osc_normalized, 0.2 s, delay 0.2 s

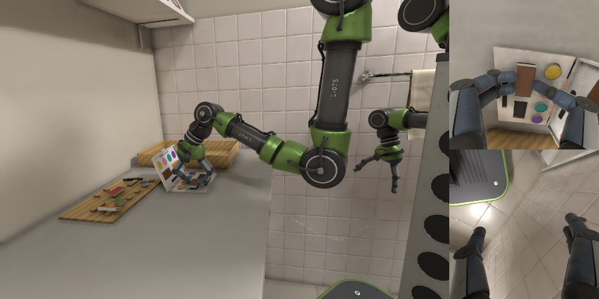R 175 -226 738, 31 0 -95, 95 0 31, 126, tips 0 -75 146, 12 74 147, -12 74 147. L 431 423 815, -1 -2 -100, 67 74 -2, 23, tips 0 21 129, 12 -19 130, -12 -20 131. Base. Camera -248 741 1130, 81 -52 -26, -56 -83 -5

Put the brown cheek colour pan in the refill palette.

[0.000, 0.000, 0.000, 0.000, 0.000, 0.000, -1.00, 0.000, 0.000, 0.000, 0.000, 0.000, 0.000, 0.000, 0.000, 0.000, 0.005, -0.002, -0.023, 0.000, 0.003, -0.014, 0.67, 0.000, 0.000, 0.000, 0.000, 0.000, 0.000, 0.000, 0.000, 0.000, 0.000, 0.000, 0.000]
